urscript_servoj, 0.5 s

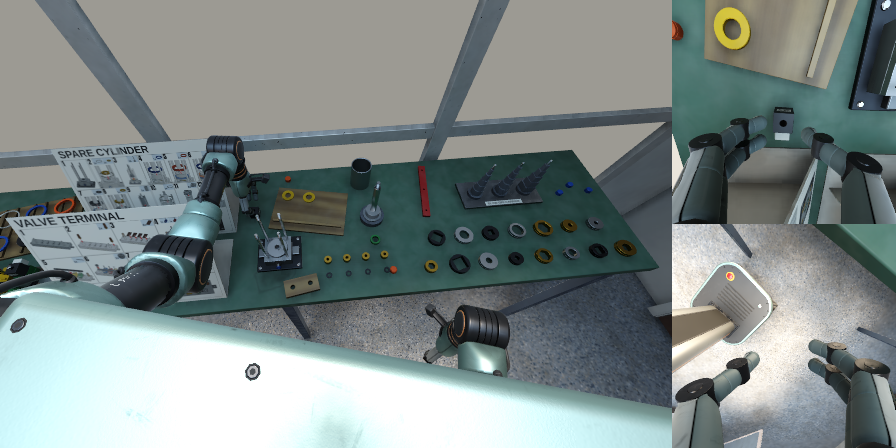R joints -32 -4 124 -4 -91 38, 245 -228 49, 0 -2 -100, 76 -65 1, 53, tips 0 -36 145, 12 35 146, -12 35 146. L joints 30 14 58 12 -89 7, 563 364 67, 0 0 -100, -97 -24 0, 37, tips 0 28 146, 12 -27 147, -12 -27 147. Torso joints 893. Base. Camera 119 12 788, 50 8 -86, 17 -99 0
servoj([-0.5581, -0.0746, 2.1579, -0.0784, -1.5912, 0.6645]) # right
rq_move(147) # right
set_thumb([0.000, -0.036, 0.145]) # right
set_index([0.012, 0.035, 0.146]) # right
set_middle([-0.012, 0.035, 0.146]) # right
servoj([0.5210, 0.2478, 1.0172, 0.2127, -1.5538, 0.1166]) # left
rq_move(180) # left
set_thumb([0.000, 0.028, 0.146]) # left
set_index([0.012, -0.027, 0.147]) # left
set_middle([-0.012, -0.027, 0.147]) # left
set_torso([0.893])
set_base([0.000, 0.000, 0.0000])

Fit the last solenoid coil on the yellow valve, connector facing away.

servoj([-0.5578, -0.0727, 2.1574, -0.0766, -1.5912, 0.6655]) # right
set_thumb([0.000, -0.035, 0.145]) # right
set_index([0.012, 0.034, 0.146]) # right
set_middle([-0.012, 0.034, 0.147]) # right
servoj([0.5372, 0.2259, 1.0094, 0.1484, -1.5607, 0.4022]) # left
rq_move(154) # left
set_thumb([0.000, 0.035, 0.146]) # left
set_index([0.012, -0.034, 0.147]) # left
set_middle([-0.012, -0.034, 0.147]) # left
set_base([0.000, 0.000, -0.0001])
